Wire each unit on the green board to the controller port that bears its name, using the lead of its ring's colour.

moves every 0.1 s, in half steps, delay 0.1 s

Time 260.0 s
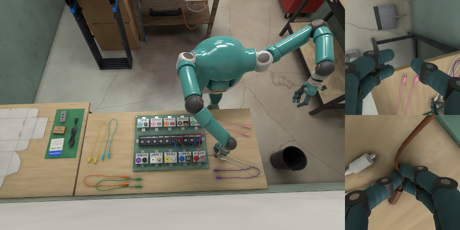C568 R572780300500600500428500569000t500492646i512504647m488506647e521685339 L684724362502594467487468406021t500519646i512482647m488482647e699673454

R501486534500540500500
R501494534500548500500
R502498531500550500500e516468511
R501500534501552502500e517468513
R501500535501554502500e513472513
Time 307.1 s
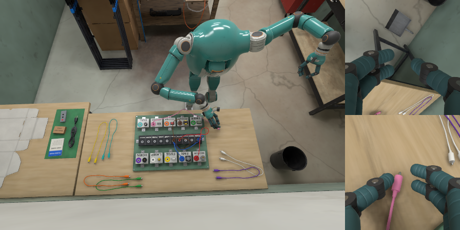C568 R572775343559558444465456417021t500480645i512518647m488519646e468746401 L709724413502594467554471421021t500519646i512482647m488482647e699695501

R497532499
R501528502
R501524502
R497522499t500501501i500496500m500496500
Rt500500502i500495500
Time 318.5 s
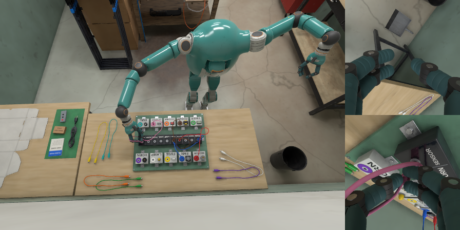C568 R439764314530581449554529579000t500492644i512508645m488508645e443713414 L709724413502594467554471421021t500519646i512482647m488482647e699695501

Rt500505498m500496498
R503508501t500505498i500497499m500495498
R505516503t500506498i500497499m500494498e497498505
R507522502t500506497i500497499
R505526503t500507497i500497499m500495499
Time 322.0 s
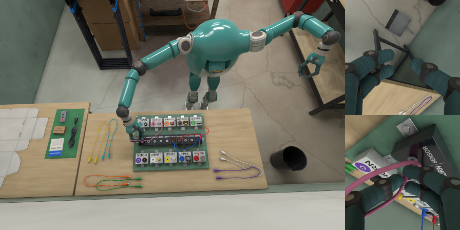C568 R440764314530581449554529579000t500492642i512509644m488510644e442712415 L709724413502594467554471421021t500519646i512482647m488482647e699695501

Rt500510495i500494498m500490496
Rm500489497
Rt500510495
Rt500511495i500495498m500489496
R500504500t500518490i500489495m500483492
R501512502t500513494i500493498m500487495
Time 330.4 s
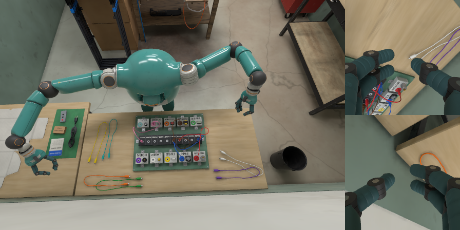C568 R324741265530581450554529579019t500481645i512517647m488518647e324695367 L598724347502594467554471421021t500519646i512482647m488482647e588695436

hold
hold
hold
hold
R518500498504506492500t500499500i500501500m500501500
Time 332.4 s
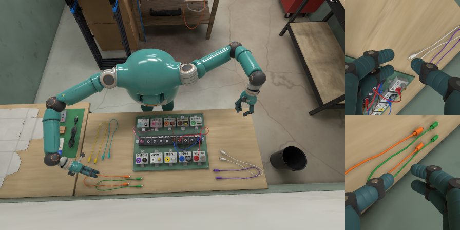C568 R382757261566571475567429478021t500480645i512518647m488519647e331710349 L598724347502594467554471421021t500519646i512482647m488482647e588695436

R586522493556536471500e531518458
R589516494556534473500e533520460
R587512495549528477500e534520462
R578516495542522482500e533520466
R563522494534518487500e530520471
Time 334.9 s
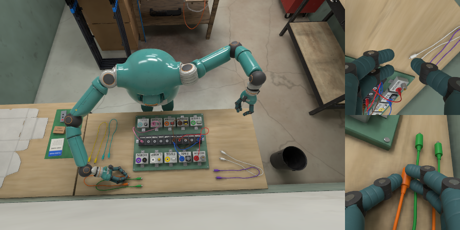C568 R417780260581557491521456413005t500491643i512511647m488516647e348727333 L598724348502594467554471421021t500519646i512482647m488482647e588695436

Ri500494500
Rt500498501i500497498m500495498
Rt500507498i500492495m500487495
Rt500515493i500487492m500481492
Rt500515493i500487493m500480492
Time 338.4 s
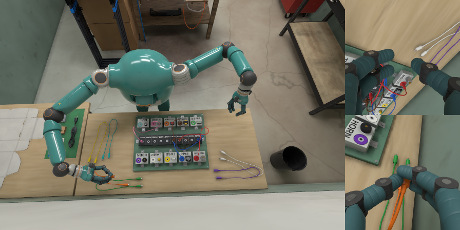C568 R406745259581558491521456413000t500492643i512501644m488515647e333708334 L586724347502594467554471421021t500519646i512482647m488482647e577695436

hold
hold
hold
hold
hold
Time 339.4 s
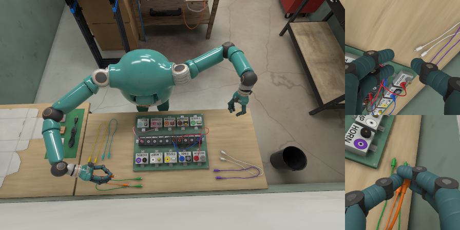C568 R407739260580559491524454414000t500493643i512501644m488515648e333707334 L587724347502594467554471421021t500519646i512482647m488482647e577695436

R549476551463462510500
R555490560459456509500
R555500560459454509500e500496500
R552502556459452509500e503496497
R550504555458450507500e508502491
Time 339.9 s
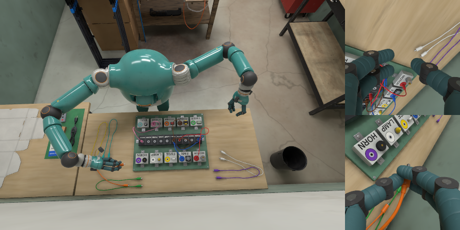C568 R421735275577564499556433451000t500493643i512501644m488515648e332704335 L587724347502594467554471421021t500519646i512482647m488482647e577695436

R549504551460450505500e510506491
R548504550460450505500
R545504548460450505500
R545508546461448502500
R544506544463448502500
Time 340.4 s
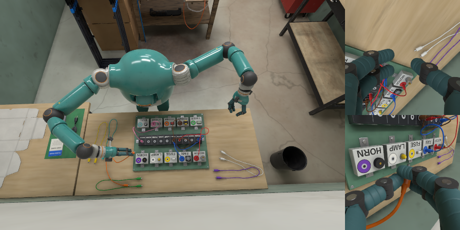C568 R434736289571570508569428511000t500493643i512501644m488515648e335705331 L588724347502594467554471421021t500519646i512482647m488482647e577695436

R542506545465448501500
R543506547464446499500e527506479
R545506546463446497500e529506478
R542506545465446497500t500507497i500497499e530510477
R542508545467444496500e534512476
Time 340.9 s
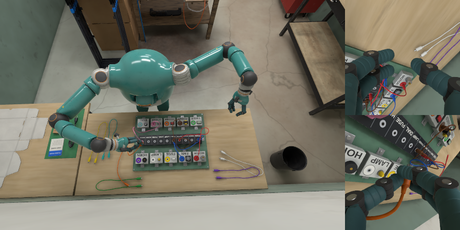C568 R446738302565574518548442566000t500493643i512501644m488515648e342708326 L587724347502594467554471421021t500519646i512482647m488482647e577695436

R542506543467446494500
R542508545467444494500
R542510545468446494500
R545510546470444491500
R545510546472444490500
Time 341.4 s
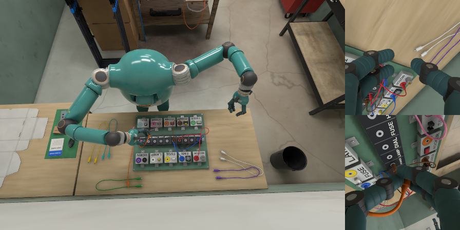C568 R457741315557578527501467594000t500493643i512501645m488515648e353712319 L587724347502594467554471421021t500519646i512482647m488482647e577695436

R545512548472444490500t500505498m500487495e552510479
R545514548473444488500e553508481
R546516550473442488500
R549520551475442487500
R549524553476442485500
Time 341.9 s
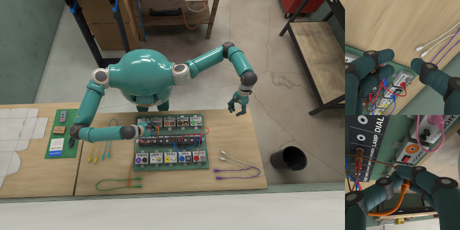C568 R470745329548580535448494585000t500493643i512501644m488515648e368716314 L587724347502594467554471421021t500519646i512482647m488482647e577695436

R549530553478444484500
R545534548480450485500
R539538542485456486500
R526540529488468489500
R514540516491478492500
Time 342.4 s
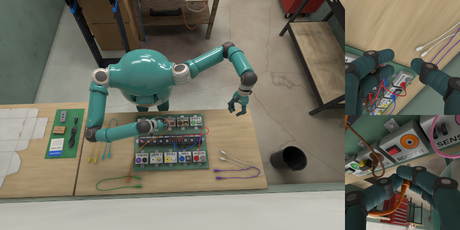C568 R481754342541581542415516551000t500492643i512501644m488515648e385723312 L588724347502594467554471421021t500519646i512482647m488482647e577695436

R506540506494486496500
R503536501497494499500e499514504
R500522500e496506501
Re498500501
R500500500500500500500
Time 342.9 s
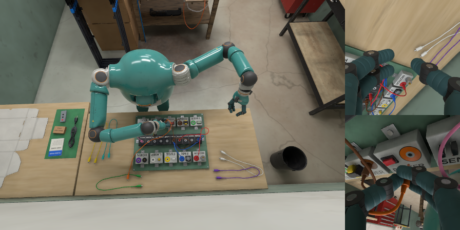C568 R483763343539581543412520542000t500492643i512501644m488515648e387728313 L587724347502594467554471421021t500519646i512482647m488482647e577695436

hold
hold
R497510497501500496500
R494520496502500493500
R495520497
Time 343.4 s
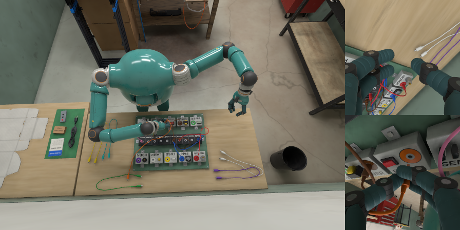C568 R482764343541580543412522542000t500492643i512501644m488515648e386729314 L588724347502594467554471421021t500519646i512482647m488482647e577695436

R499516498501500497500
R502514499
R500510500
Rt500507497i500496498m500487495
R499506498t500509496i500495497m500485494
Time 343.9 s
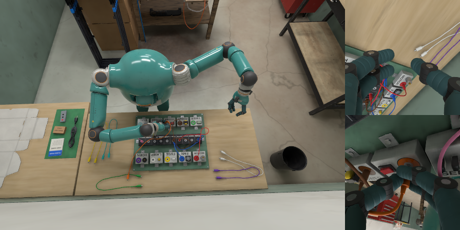C568 R482767343542579544412523542000t500492643i512501644m488514647e384733315 L587724347502594467554471421021t500519646i512482647m488482647e577695436

Rt500512494i500493496m500484493
R500504500t500514493i500492495m500482492
R500504500498500501500t500519490i500488494m500478491
R500512500496500501500t500525484i500483490m500472486
R501520502t500525484i500483490
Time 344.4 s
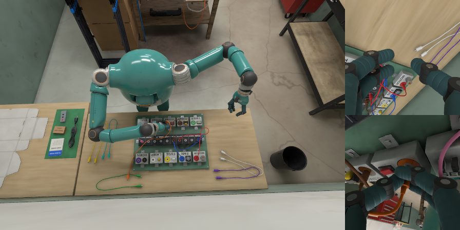C568 R482767343542579544412523542000t500494643i512499643m488514647e384733315 L587724347502594467554471421021t500519646i512482647m488482647e577695436

R501524502497500503500m500471486
R501528502495500504500
R501522502
hold
R498510501
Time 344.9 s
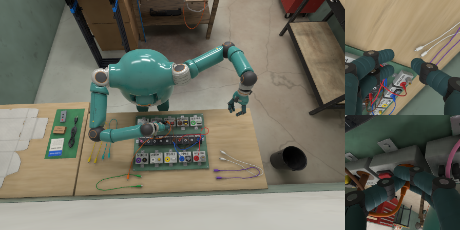C568 R482770343542580542412524542000t500495642i512497643m488514647e385733315 L587724347502594467554471421021t500519646i512482647m488482647e577695436

R498500501
R499500503
hold
hold
hold
Rm500472486
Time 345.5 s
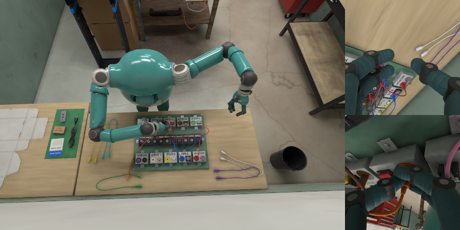C568 R482769343541581542412523542000t500495642i512497643m488514647e385733315 L587724347502594467554471421021t500519646i512482647m488482647e577695436

Rt500516491i500493495m500479490
Rt500500499i500508501m500492496
Rt500488503i500519503m500502499
Rt500486503i500518503m500503499
Rt500486504i500514503m500504500
R502500499t500492502i500508502m500504500
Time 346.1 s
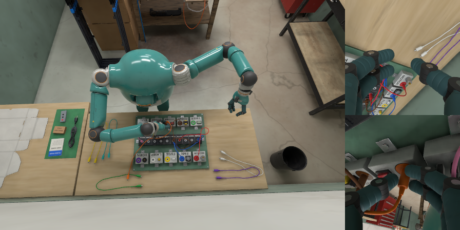C568 R482769343541581542412523542013t500484644i512512645m488516646e385733315 L587724347502594467554471421021t500519646i512482647m488482647e577695436

Rt500496501i500508502m500502500
R498500501i500509502m500501500
Ri500509502m500499500
Rt500501500i500510502
hold
Ri500510503
Rt500501500i500511503
Rt500501500 L499500492506494504500
Rt500501500i500512503 L499498484514488510500
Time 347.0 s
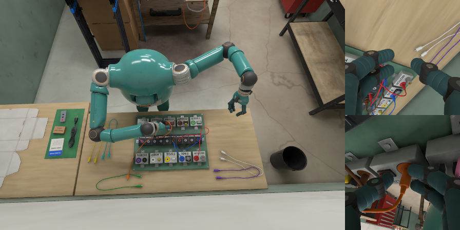C568 R483769343541581542412523541019t500480646i512515646m488517647e385732315 L588724347502594467554471421021t500519646i512482647m488482647e577695436

L498498475520482517500
Rt500501500i500512503 L497498472525478519500
Ri500513502 L496498470528476520500
L498498469526478521500
L498500473523480518500
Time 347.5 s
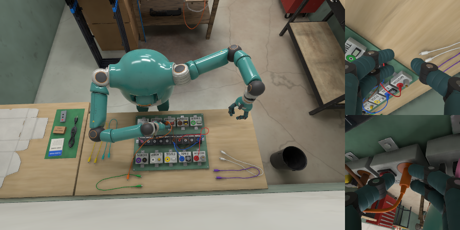C568 R483769343541581542412524541018t500482646i512515646m488517647e385732315 L587724341491598485570495429021t500519646i512482647m488482647e583687421

Ri500513503 L498500482516486511500
Ri500513503 L499500492508492506500
Rt500499499i500514503
hold
hold
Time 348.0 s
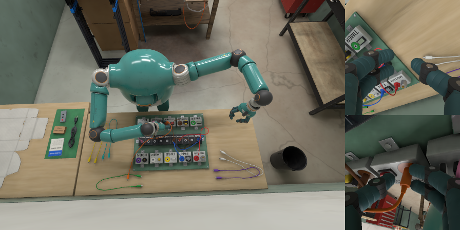C568 R483769343541581541412524541018t500482645i512516646m488518647e385732315 L587724337482598496577512438021t500519646i512482647m488482647e585684411

Ri500514503
R496500501
R493484498t500500501 L498494501
R487462494i500514503 L498492501
R481432487i500509501 L500494500
R475410483501502502500i500494498e482442485
R459400484500510506500i500489498e470428487
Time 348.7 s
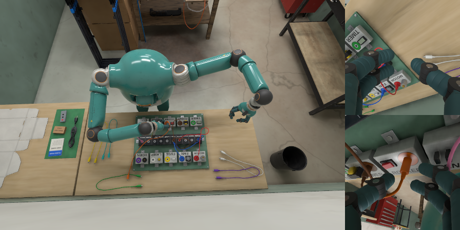C568 R480760341541581541412523542025t500481646i512529649m488518647e383728313 L586723337482598496577511438021t500519646i512482647m488482647e584684411

R436396485498518513500i500489498e453422492
R415406490497522516500e437422502
R401420493496526518500e422426513
R390438492496532520500e409434526
R379452491494536521500e399442539
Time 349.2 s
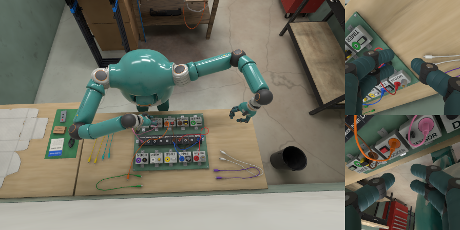C568 R461735337538587532418515556019t500481646i512518647m488518647e369707313 L587723337482598495577511438021t500519646i512482647m488482647e584684411

R374472493494536521500e392452555
R371482492494538521500
R369488493492542520500
R371494492491544518500
R371496492491544518500e400460619
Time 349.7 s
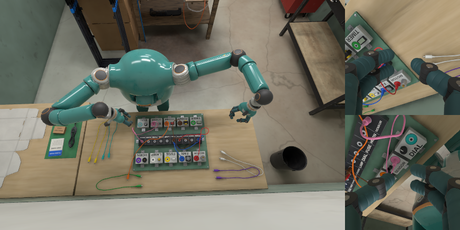C568 R430727335530594515439507579019t500481646i512518647m488518647e338694329 L587723337482598495577511438021t500519646i512482647m488482647e585684411

R369498493490544516500e410456641
R374498493487542513500e426454659
R380498493487540513500
R384500494489538510500
R388500493488536508500e503432670
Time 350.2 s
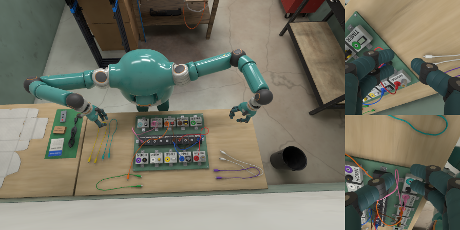C568 R391726332518598493478511597019t500481646i512518647m488518647e316682370 L587723337482598495577511437021t500519646i512482647m488482647e585684411

R386498493485536507500e522446655
R377498492485536505500
R375500493487534504500
R380500493487532504500e528494584
R397500494489526504500e509518554 L499500498
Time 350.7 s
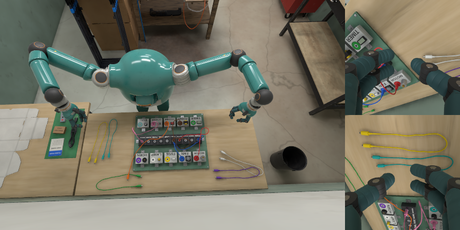C568 R359726330508597476511523597019t500481646i512518647m488518647e321668410 L587723337482598495577511437021t500519646i512482647m488482647e585684411

R418500495492518503500e496530533
R437500495494514502500e498520520
R451502497494510502500e503506516
R466502499496506501500e504502511
R483500499
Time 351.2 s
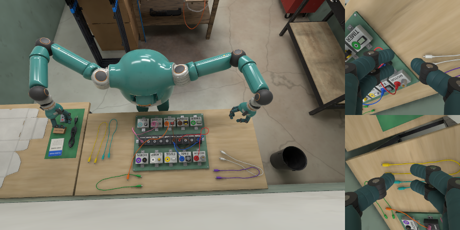C568 R337726328502595467527531591019t500481646i512518647m488518647e322672420 L587723337482598495577511438021t500519646i512482647m488482647e585684411

hold
hold
hold
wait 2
L500498500
L499494496499500498500
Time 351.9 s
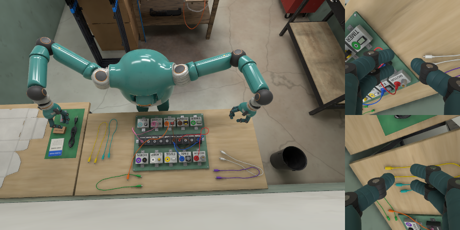C568 R335726328502594467528531591019t500481646i512518647m488518647e322672421 L587723337482598495577511437021t500519646i512482647m488482647e585684411

L497490491501500496500
L496484487503500495500
L492480482502500493500e498484482
L488478477499500492500e497478478
R500500500 L484476471501502491500e497482472
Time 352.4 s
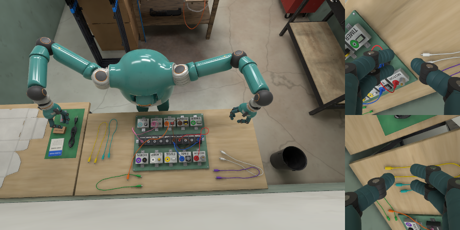C568 R335726328502594467528531591019t500481646i512518647m488518647e322672421 L586720334486599496578508438021t500519646i512482647m488482647e585682407

L481476468501502491500e499486465
L474480464500502494500e498488463
L471480463499502496500e498490461
L467486463501502496500e498496456
L465490463e500502456
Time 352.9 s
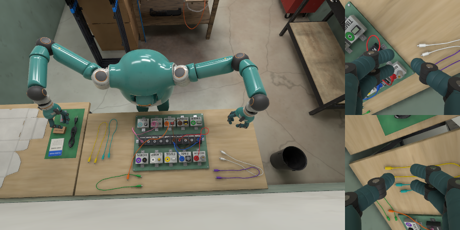C568 R335726328502594467528531591019t500481646i512518647m488518647e322673421 L580714325493600497577503436021t500519646i512482647m488482647e584678398

L463496466500502500500
L463500466499502504500
L465504471e503516465
L469506476498500507500e503522470
L475508481499498509500e505528475
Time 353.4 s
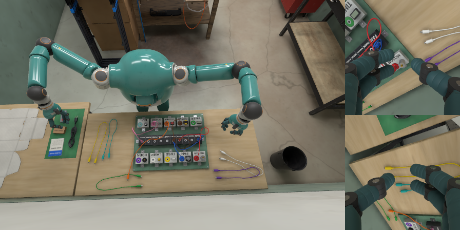C568 R335726328502594467528531591019t500481646i512518647m488518647e322673421 L571713316492600497576504435021t500519646i512482647m488482647e584680386

L478506484499498509500e503524478
L481508487501498508500e503522482
L485508492500498506500e502518487
L490506495500498506500e503516495
L492506496500498506500e503516495
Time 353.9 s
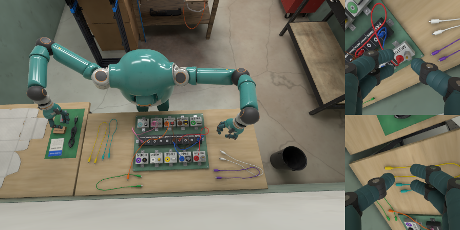C568 R335726328502594467528531591019t500481646i512518647m488518647e322673421 L564715311485599496577509437021t500519646i512482647m488482647e585687381

Le501508497
hold
hold
L479498494500492500500
L456498487498482501500
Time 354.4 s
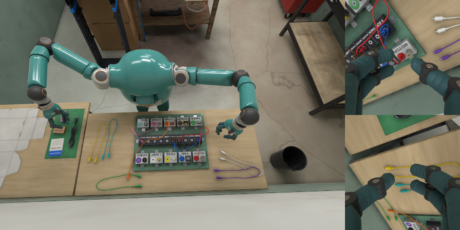C568 R335726328502594467528531591019t500481646i512518647m488518647e322673421 L563716311482598496577511437021t500519646i512482647m488482647e585689380

L432502478498470501500
L413504472496460501500
L394510467494446502500
L386518466493436504500
L385524464492430509500
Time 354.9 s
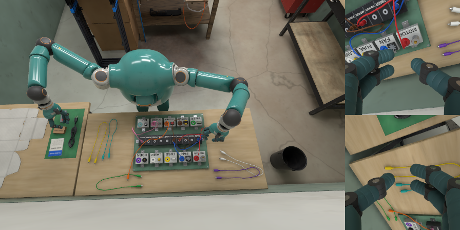C568 R335726328502594467528531591019t500481646i512518647m488518647e322673421 L543717304484598486593510465021t500519646i512482647m488482647e584694369

L389526465492428513500
L392528466490428516500
L394530467489428518500
L397530469490428520500
L401530469489428525500
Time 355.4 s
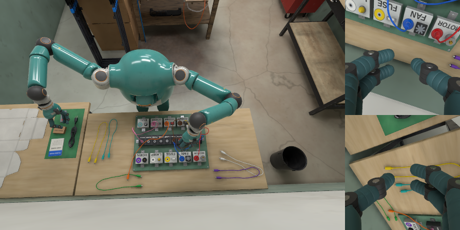C568 R335726328502594467528531591019t500481646i512518647m488518647e322673421 L512724293488594468593522529021t500519646i512482647m488482647e574701350

L402530471488428527500
L404530471486430528500
L404530471487432530500
L404532471485434532500
L406532470484434535500e417524452
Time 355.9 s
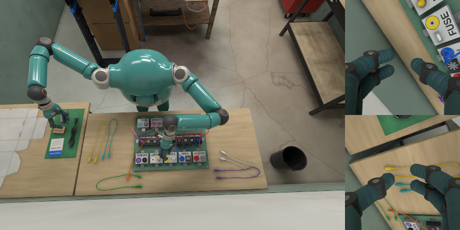C568 R335726328502594467528531591019t500481646i512518647m488518647e322673421 L487731285492587452555544571021t500519646i512482647m488482647e556709331

L401534469483434537500e412520457
L401534469482438540500e403534462
L401540469482440542500e398550471
L399546468481442544500e393558483
L397548469479444545500e393558493
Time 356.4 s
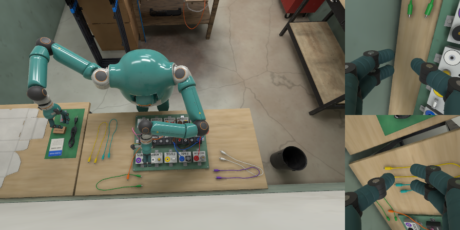C568 R335726328502594467528531591019t500481646i512518647m488518647e322673421 L460741276498577436488563576021t500519646i512482647m488482647e529718319

L399560468480448547500e394564505
L401570467480452547500e398566517
L413570467482458542500e411558523
L429570471485468537500e424558531
L452564476488476527500e449552530
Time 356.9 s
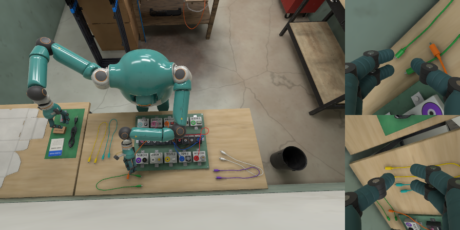C568 R335726328502594467528531591019t500481646i512518647m488518647e322672421 L431758266504563422427555541021t500519646i512482647m488482647e501734321

L476554478492484520500e470536523
L491550478496492512500e488526515
L498540480498496507500e497514509
L503526489
hold
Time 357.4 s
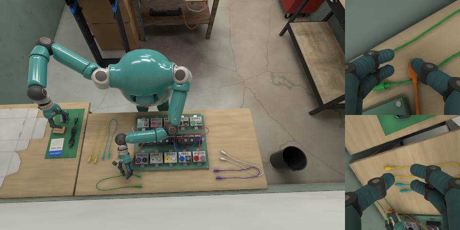C568 R335726328502594467528531591019t500481646i512518647m488518647e322673421 L423772260505558419414544526021t500519646i512482647m488482647e492743326

hold
hold
L497516499500506500500
L495530497500510500500
L497534499
